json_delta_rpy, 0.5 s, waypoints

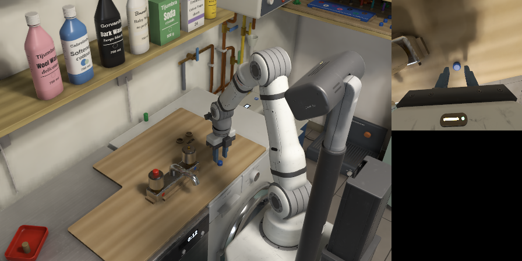R 437 -145 52, -1 1 -100, -19 -98 0, 36. Base. Camera -306 886 1147, 51 -61 -61, -77 -64 0

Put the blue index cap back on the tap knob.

{"arm": {"position": {"x": 0.0, "y": 0.0, "z": -24.0}, "rotation": {"roll": 0.0, "pitch": 0.0, "yaw": 1.0}}, "base": {"forward": 0.0, "left": -0.1, "turn_left": 0.1}}
